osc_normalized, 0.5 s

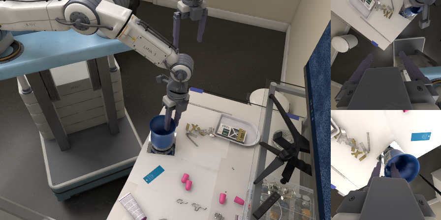R 626 266 80, 4 -9 -99, 18 -98 10, 28. L 467 391 296, 0 0 -100, 0 -100 0, 80. Camera 1134 -16 808, -60 30 -75, 41 91 3

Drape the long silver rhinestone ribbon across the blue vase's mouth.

[-0.003, 0.009, 0.286, 0.000, 0.000, 0.000, 0.31, 0.000, 0.000, 0.000, 0.000, 0.000, 0.000, -1.00]
